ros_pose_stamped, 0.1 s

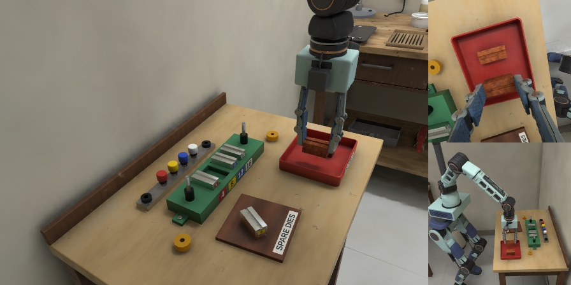R 536 -154 74, 0 0 -100, -94 -33 0, 51. Base. Camera 200 350 465, 67 -48 -56, -62 -78 -7
pose: {position: {x: 0.5357, y: -0.1536, z: 0.0742}, orientation: {x: 0.816, y: -0.578, z: -0.001, w: 0.002}}
gripper: {position: 0.0511}
base: {forward: 0.0000, left: 0.0000, turn_left: 0.000}

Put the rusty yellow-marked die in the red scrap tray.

pose: {position: {x: 0.5357, y: -0.1536, z: 0.0682}, orientation: {x: 0.816, y: -0.578, z: 0.000, w: 0.002}}
gripper: {position: 0.0417}
base: {forward: -0.0002, left: 0.0000, turn_left: 0.000}
